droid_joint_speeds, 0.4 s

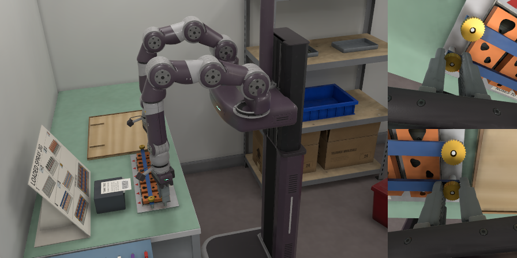R joints 2 53 34 89 -1 5 167, 403 -200 52, -1 0 -100, 20 -98 0, 23. L joints 1 69 2 109 -70 0 -95, 405 194 52, -1 0 -100, 27 -96 0, 23. Torso joints 849. Base. Camera 499 1472 1031, -15 -86 -48, -98 20 -5

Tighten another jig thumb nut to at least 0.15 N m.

[0.00, -0.04, -0.06, 0.10, -0.03, 0.00, -1.22, 0.60, -0.01, -0.08, 0.04, 0.03, 0.62, 0.02, 0.66, 0.65, -0.021, 0.000, 0.000, 0.000]
